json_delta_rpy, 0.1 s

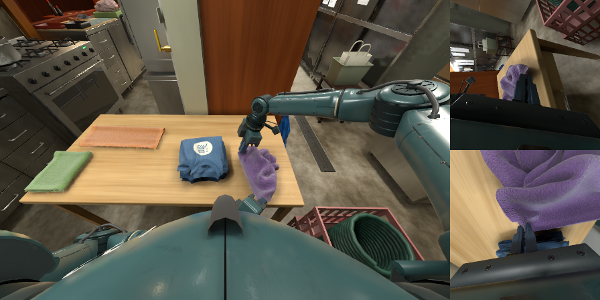R 524 -71 857, -5 25 -97, -99 -13 2, 4. L 291 -113 870, 59 -63 -51, -34 37 -86, 3. Base. Head 0 49. Camera 107 0 1328, 66 0 -75, 0 -100 0

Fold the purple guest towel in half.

{"right": {"position": {"x": 1.0, "y": -4.8, "z": 9.8}, "rotation": {"roll": -0.5, "pitch": 0.4, "yaw": -1.7}, "grip": 0.05}, "left": {"position": {"x": -0.2, "y": 1.3, "z": 9.3}, "rotation": {"roll": 2.5, "pitch": -0.6, "yaw": -1.3}, "grip": 0.01}}
